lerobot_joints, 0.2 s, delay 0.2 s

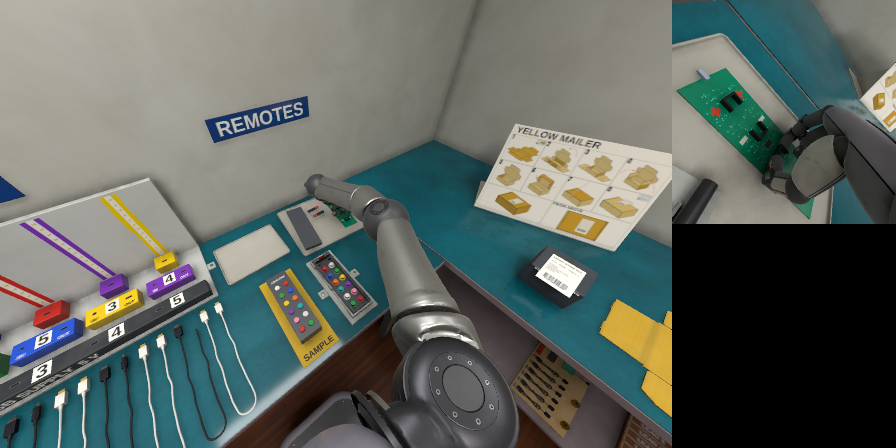R joints 88 38 65 44 -108 -80 109, 589 -422 3, 0 0 -100, -11 -99 0, 5, tips 15 26 90, 16 50 91, 5 37 58, -8 34 52. Torso joints 718. Base. Head -36 47. Camera 116 -49 591, 55 -40 -73, -59 -81 0
{"j1.pos": 87.7, "j2.pos": 37.7, "j3.pos": 64.6, "j4.pos": 43.5, "j5.pos": -108.5, "j6.pos": -79.9, "j7.pos": 109.1, "grip.pos": 6, "thumb_x.pos": 14.7, "thumb_y.pos": 26.1, "thumb_z.pos": 90.0, "index_x.pos": 15.5, "index_y.pos": 50.4, "index_z.pos": 91.3, "middle_x.pos": 5.4, "middle_y.pos": 36.7, "middle_z.pos": 58.5, "ring_x.pos": -8.1, "ring_y.pos": 33.6, "ring_z.pos": 52.1, "t1.pos": 717.7, "forward.pos": 0.0, "left.pos": 0.0, "turn_left.pos": 0.0, "pan.pos": -36.1, "tilt.pos": 46.8}

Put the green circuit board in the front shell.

{"j1.pos": 89.7, "j2.pos": 40.1, "j3.pos": 68.2, "j4.pos": 47.0, "j5.pos": -111.5, "j6.pos": -83.8, "j7.pos": 108.5, "grip.pos": 0, "thumb_x.pos": 14.7, "thumb_y.pos": 31.1, "thumb_z.pos": 88.0, "index_x.pos": 15.5, "index_y.pos": 45.4, "index_z.pos": 89.3, "middle_x.pos": 5.4, "middle_y.pos": 36.7, "middle_z.pos": 55.5, "ring_x.pos": -8.1, "ring_y.pos": 33.6, "ring_z.pos": 50.1, "t1.pos": 718.2, "forward.pos": 0.0, "left.pos": 0.2, "turn_left.pos": 0.0, "pan.pos": -36.1, "tilt.pos": 46.8}
